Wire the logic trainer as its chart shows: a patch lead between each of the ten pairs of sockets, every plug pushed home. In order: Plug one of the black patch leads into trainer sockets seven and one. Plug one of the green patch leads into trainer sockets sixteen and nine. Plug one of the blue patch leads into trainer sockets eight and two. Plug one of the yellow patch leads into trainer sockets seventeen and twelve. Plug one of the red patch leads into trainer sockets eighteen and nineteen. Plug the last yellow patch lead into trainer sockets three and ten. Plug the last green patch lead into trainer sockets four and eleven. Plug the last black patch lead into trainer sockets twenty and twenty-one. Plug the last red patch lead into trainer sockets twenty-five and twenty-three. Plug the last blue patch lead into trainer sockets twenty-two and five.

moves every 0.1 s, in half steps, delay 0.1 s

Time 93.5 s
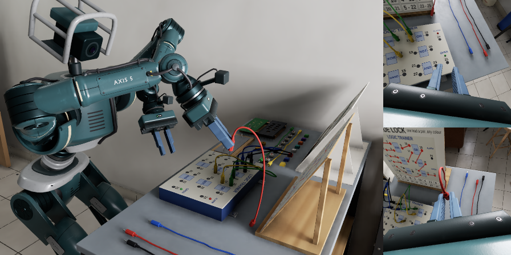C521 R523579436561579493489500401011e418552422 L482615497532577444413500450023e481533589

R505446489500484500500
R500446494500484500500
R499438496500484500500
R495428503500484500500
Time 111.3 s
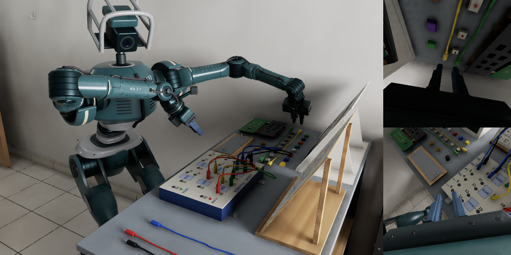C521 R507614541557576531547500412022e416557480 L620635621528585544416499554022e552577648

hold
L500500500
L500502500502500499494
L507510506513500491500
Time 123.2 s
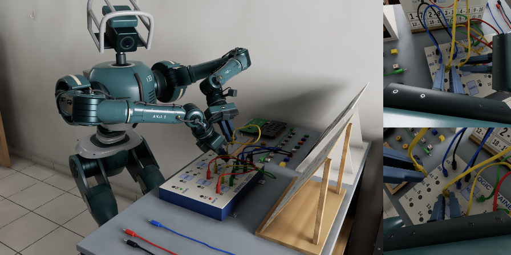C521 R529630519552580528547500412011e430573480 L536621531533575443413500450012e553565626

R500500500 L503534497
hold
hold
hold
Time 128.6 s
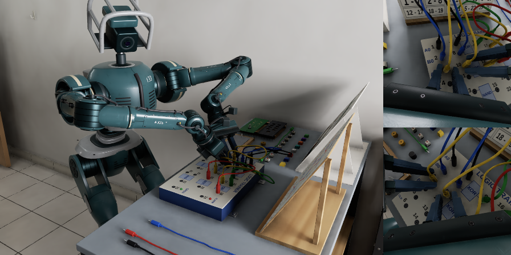C521 R530635519552580528547500412022e431576480 L537634529535573441414500450023e554573624

R463450499501502498500 L498450547505506503500
R453440506501506498500 L509440562511508505500
R446438525501510498500 L523436572515512506500
R443440545502512499500e458440504 L534436575518514509500
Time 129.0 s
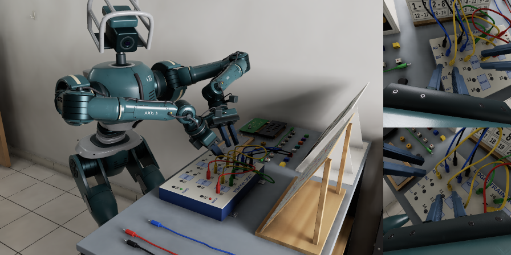C521 R522625519554580527545500411022e423569478 L537624539531576443412500453023e553569637

R448452565502514499500e471432515 L544440578520516509500
R455464577503516497500e487432526 L548444577523518508500
R466478582503516497500 L554450578525520508500
R473490580503516497500 L558454579525522508500
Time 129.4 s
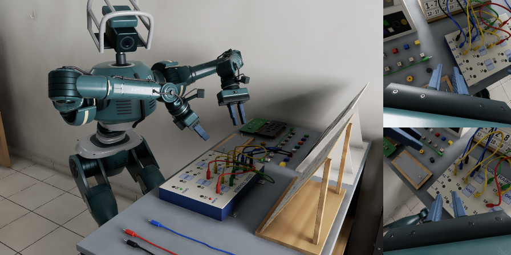C521 R511614532558578522535500406022e416555481 L545610556519585451407501464023e548571656

R483506564503516497500 L564460579527522507500
R491516543503514497500 L569464578529522508500e494492509
R496514522 L571474576530522506500
R498506508500502500500 L573482577530524504500
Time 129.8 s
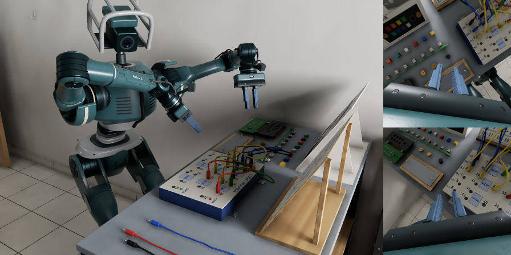C521 R506614545563576515524500403022e421547487 L559601573506594466402500481023e545572661

L575496577532524502500
L577506576533524500500
L578516574533524498500
L576528573532524498500e506492485
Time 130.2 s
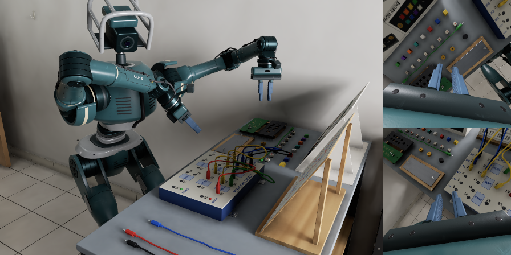C521 R506615546563576515523500403022e422547488 L575599589500599487400500500023e546571660

L576540573532522496500e502494492
L576546573531522493500
L572556572531522493500
L568562571529522491500
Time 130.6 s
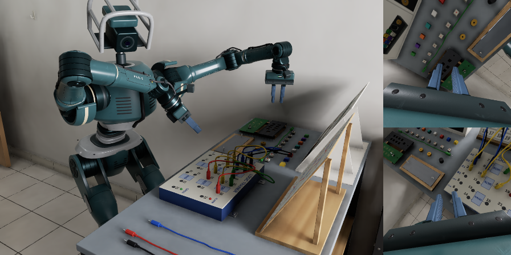C521 R506615546563576515523500403022e422547488 L591607605501600509402500518023e547571657

L565566568529524491500
L562568566530524489500
L555568558530524487500
L547566549528524487500
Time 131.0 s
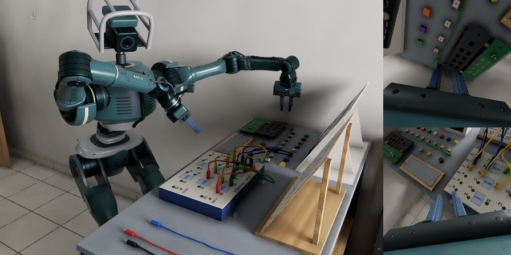C521 R506615546563576515523500403022e422547488 L605621619510595528406500535023e548575657

L534558536528524487500
L523548523526524486500
L512528511515516489500
hold
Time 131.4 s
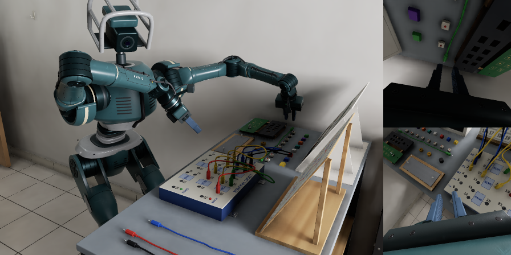C521 R506615546563576515523500403022e422547488 L613634628526586544414499552023e548579658

hold
hold
hold
L510512511512500493495
L517526521525500484500
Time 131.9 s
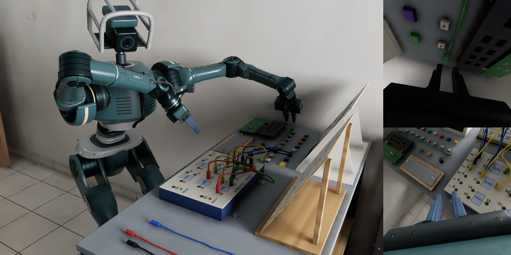C521 R506615546563576515523500403022e422547488 L613635628529585544416500554023e548579659

L519538522529500483500e512518478
L516544519527500484500e512528478
L511544515518500488500e508522484
L506536508508500494500e508516486
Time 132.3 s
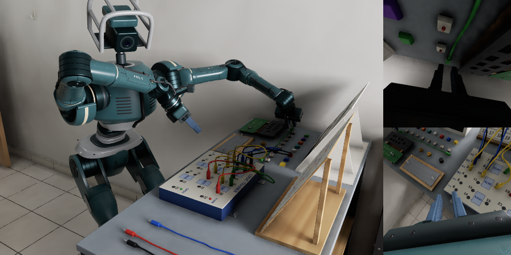C521 R506615546563576515523500403022e422547488 L617643633538570560416499554018e550583654

L501520502503500497500
hold
hold
L500504500499500502483
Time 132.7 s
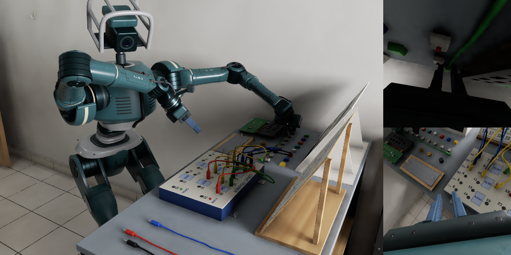C521 R506615546563576515523500403022e422547488 L618647634540566563416500554018e551585653

hold
hold
hold
hold
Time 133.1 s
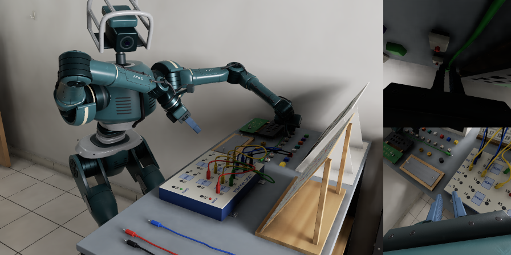C521 R506615546563576515523500403022e422547488 L618647634540566564415500553012e551585653

L502494499495500503500
L502484499493500504500
L499476502485500509500
L498474501476500514500
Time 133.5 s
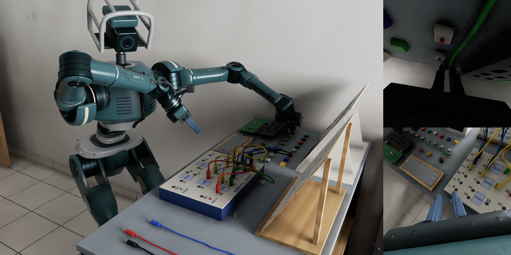C521 R506615546563576515523500403022e422547488 L618645634538570561415500553012e551584654

L500474500470500519500
L500474500470500521500
L498476499470500519500
L494474492470500519500
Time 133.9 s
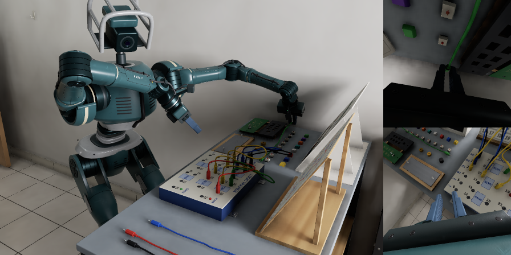C521 R506615546563576515523500403022e422547488 L618639634527586543416500554012e548583659

L487454480470500519500
L479430468473500518500
L473414462478498513500
L472406458482498512500
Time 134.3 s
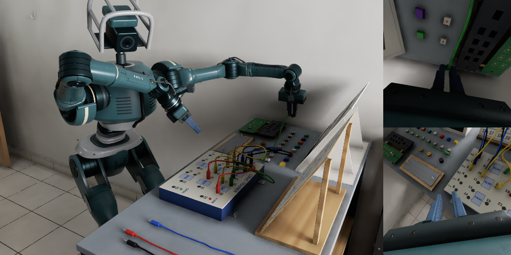C521 R506615546563576515523500403022e422547488 L614627629515596523416500554012e547581661

L470406455482498512500e505468481
L467410450480498511500e506466479
L461414442478498513500e504470478
L455426435475496516500e504472476
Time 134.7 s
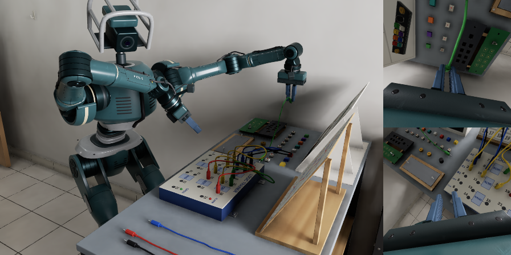C521 R506615546563576515523500403022e422547488 L607606618506599509415501552012e548575657

L451450427473492518500
L448470422470492519500
L446482422469490517500
L446484422467488516500
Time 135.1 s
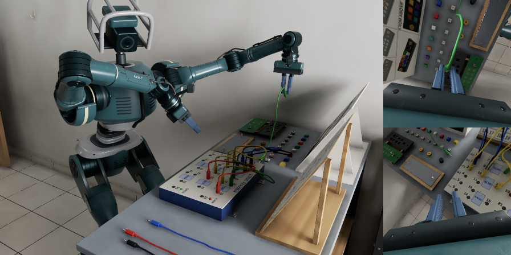C521 R506615546563576515523500403022e422547488 L596596602493599488412500548012e549572653

L445482424467488516500
L445478424467488516500
L444472421467488514500e495504513
L444470421470488513500e495502511
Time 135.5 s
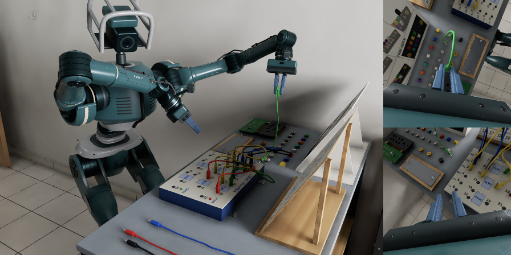C521 R506615546563576515523500403022e422547488 L584591585484592463408500539012e549574655

R500500500 L445472426475488508500e499502504
L449472433484488504500e501498496
L458452448491486502500e502480486
L468434463496486501500
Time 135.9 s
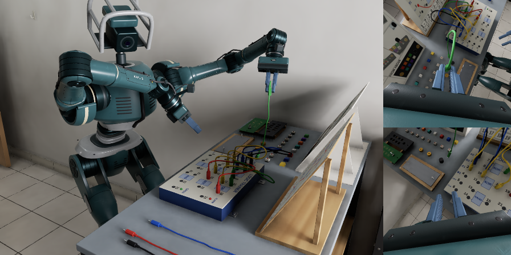C521 R506615546563576515523500403022e422547488 L572584569484584449405500530012e548573655

L479434478498488499500
L490446491500488500500
L494448500500488500500
L494444500500488500500
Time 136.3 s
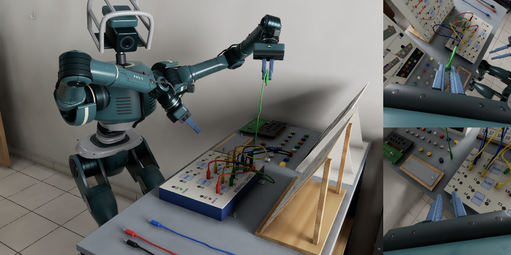C521 R506615546563576515523500403022e422547488 L568570565489584446402500520012e549567651

L494430500499486502500
L494420500499486502500e491456477
L492434500500488500500
L488456497501488498500
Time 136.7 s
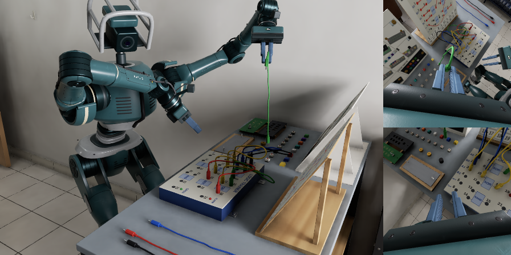C521 R506615546563576515523500403022e422547488 L567555565494583445401500510012e548560647

L481478493500486500500
L473494491498486499500
L464500489498488499500
L456500485500488500500
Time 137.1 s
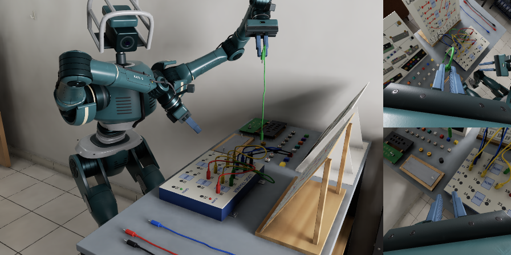C521 R506615546563576515523500403022e422547488 L562551564500583445400500500012e546556646

L447500480500488500500
L440500476499488502500e492484498
L430498474499488502500
L425498470500488500500
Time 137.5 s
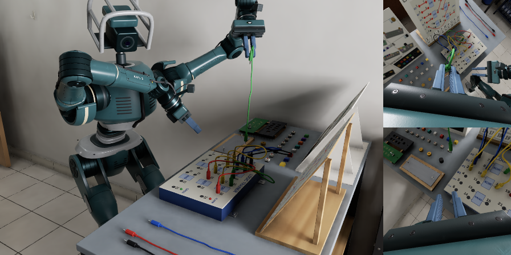C521 R506615546563576515523500403022e422547488 L550551559505584445400500490012e545554646

L420498467500488500500
L419500469499490502500
L425500470499492502500e485468479
L433500472500492500500
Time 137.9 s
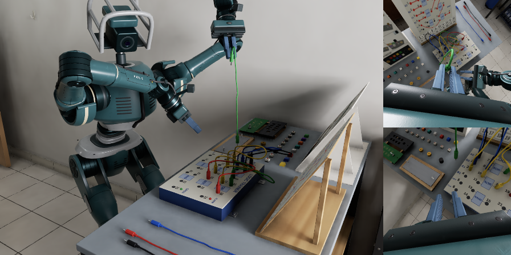C521 R506615546563576515523500403022e422547488 L532551552510584446402500482012e543549641

L440500476500494500500
L449504481
L459514483
L469524486
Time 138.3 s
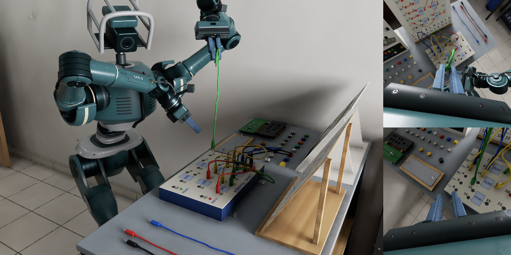C521 R506615546563576515523500403022e422547488 L520552548512584447402500478012e540543636

L478532490
L485534494
L492528498
L496520499
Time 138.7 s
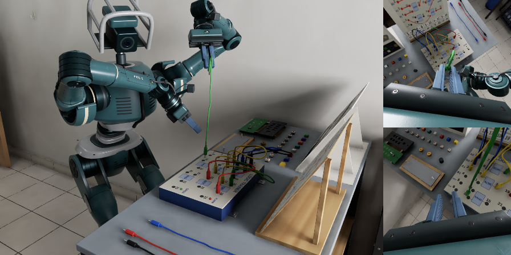C521 R506615546563576515523500403022e422547488 L515559546512584447402500478012e541543635

L500512500
L500508500500498500500e498496506
hold
hold
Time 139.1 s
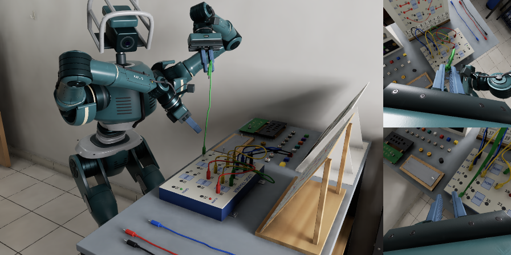C521 R506615546563576515523500403022e422547488 L515561545512584447403500477012e541543635

hold
hold
hold
hold
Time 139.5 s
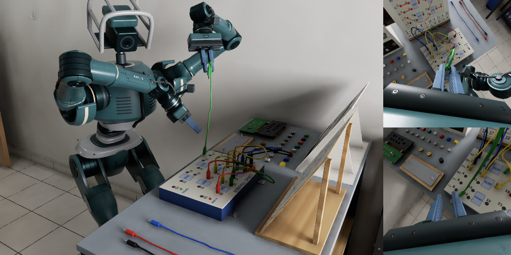C521 R506615546563576515523500403022e422547488 L515561545512584447403500477012e541543635

hold
R493514486500500500511
R489532470
R490546460
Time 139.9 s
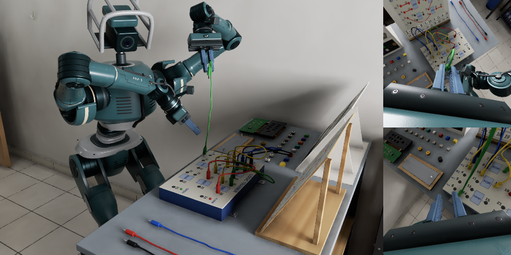C521 R505617544563576515523500403026e421548487 L515561546512584447403500477012e541543635

R496556460e491532479
R509556471
R525550484
R532534496
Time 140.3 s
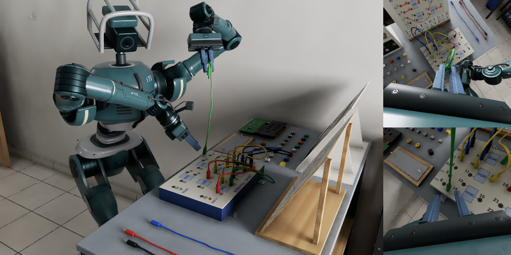C521 R506629537563576515523500403033e420555482 L515561545512584447403500477012e541543635

R531518502
R517506505
hold
R500500500500502500500
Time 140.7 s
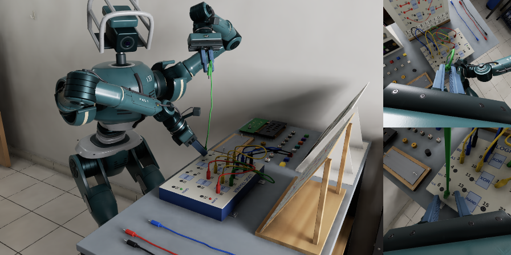C521 R511632537563576515523500403033e426559483 L515561545512584447403500477012e541543635

hold
hold
R500500500500500500467
hold
hold
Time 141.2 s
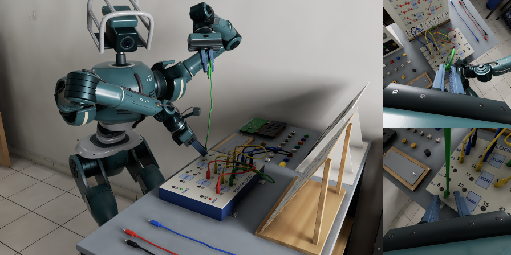C521 R511632537563576515522500403033e426559483 L515561545512584447403500477012e541543635

hold
hold
hold
R501498498 L502504499
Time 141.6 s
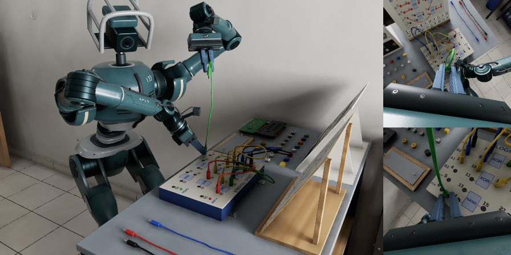C521 R511632537563576515522500403012e426559483 L515561546512584447403500477012e541543635

R504490493500502500500 L510526494498500499500
R509480488501506498500 L519554490496500499500
R520476478502514494500 L526578488494500498500
R526478470501520490500 L531590485494502498500e523542516
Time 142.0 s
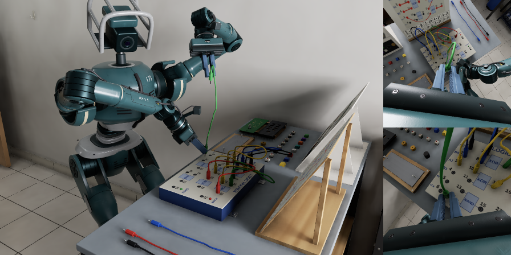C521 R512630536564576513520500402012e425558483 L517567544513583446403500477012e543546636

R530486464501522488500 L532598481494502498500e521544516
R533492461501522488500 L530600481492500498500e520546511
R532500463501522490500 L530600481492500498500e519548507
R528506470500520492500 L528600480492502498500e517544505
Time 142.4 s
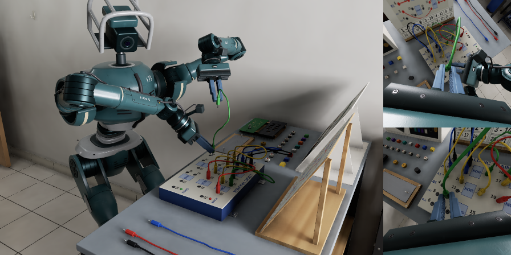C521 R519627528571570503504500400012e425561482 L523588540513580441402500478012e548556639

R520510478500514494500 L523602481492504498500
R510512486499508496500 L520602480492506498500
R503508495 L515596483492508498500
L510588486494510498500
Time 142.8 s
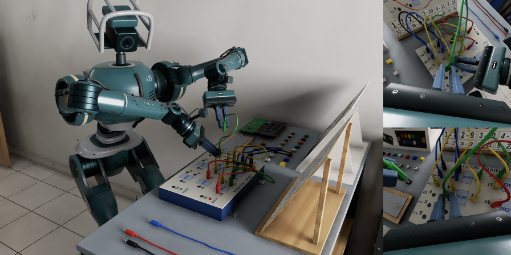C521 R523629523574567495493500400012e428566481 L529611536512576436402500481012e552567639

R500500500 L506572493498508499500
L503554497e505516495
L501528498
hold
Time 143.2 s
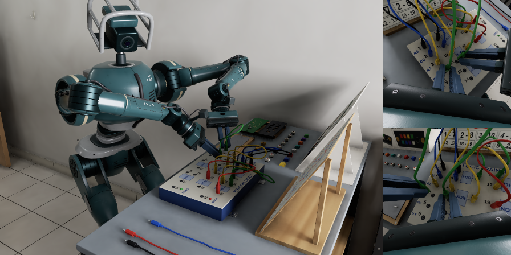C521 R523629523574567495493500400012e428566481 L530627534509574434401500486012e554574638

L499500502501500498500
hold
hold
hold
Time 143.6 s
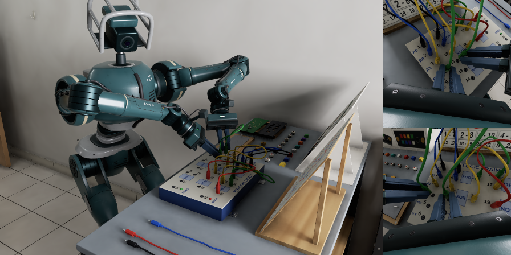C521 R523629523574567495493500400012e428566481 L530628534510574434401500486012e554574638

hold
R500506500499500504500 L502504499
R500512500498500508500 L503510497
R500514500498500506500e510492509 L502512499
R500514500 L500512500
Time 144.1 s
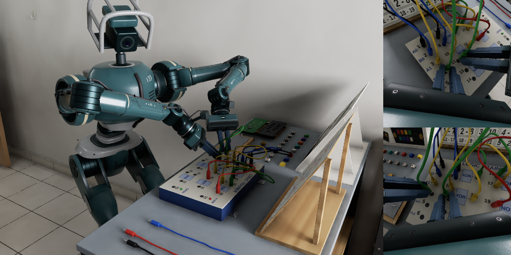C521 R523631523572569494493499400012e429565482 L530629534510574434401500486012e554575638

R500514500 L500514500
R500516500 L498516499
R500512500 L500512500
hold
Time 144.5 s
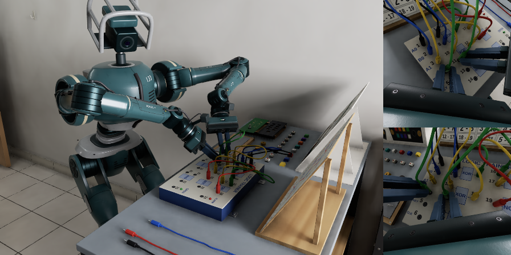C521 R523633523572569494493499400011e430567482 L530631534510574433401501486012e554576637

L501508498
hold
hold
R500512500 L501510498498500501500
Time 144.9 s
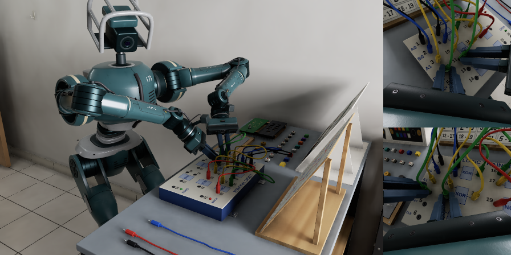C521 R523634523572569494493499400011e430567482 L530632534510574434401500486012e554577637

R500520500 L500520500496500501500
R500526500500500500500 L501526498
R500534500 L501532498500500500500
R500528500 L501528498
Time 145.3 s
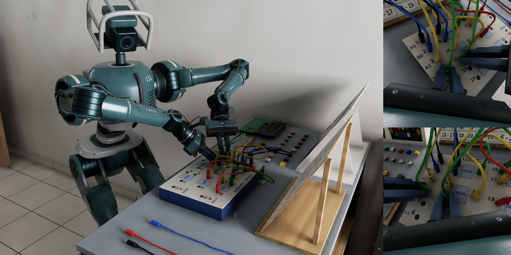C521 R523636523573568494493498400012e430569481 L530634534510572431401501486012e554579638

hold
hold
R500516500 L500516500
R500506500 L500504500
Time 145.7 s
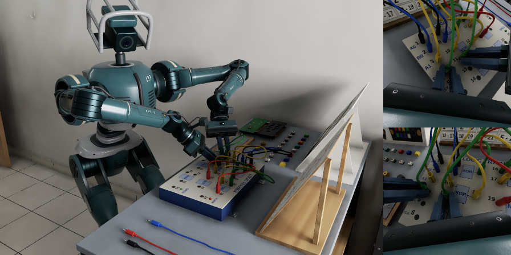C521 R523636523574567494493499400011e430571481 L530634534511571430401501486012e554580639

R500500500 L500500500508500502500
R500496500501500504500 L500496500
L500494500502500501500
hold
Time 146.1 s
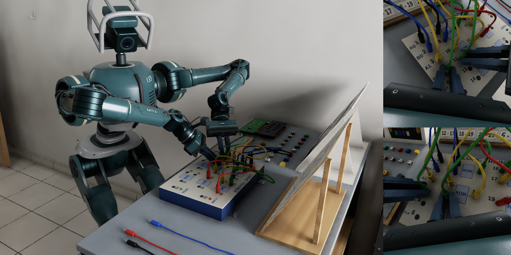C521 R523636523572570495493499400011e430569482 L530634534510573433401500486012e554579638

hold
hold
R500496500501500498511 L500494500498500499511
hold
L499498502
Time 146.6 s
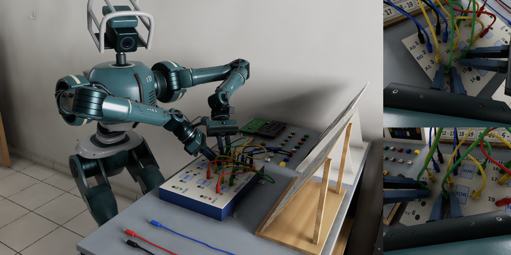C521 R524635523572569495493499400018e430569482 L530633533510573432401500486018e554578638

hold
R498500499 L499502504
R485486500e490482499 L498486514e496488515
R470470503 L497468528
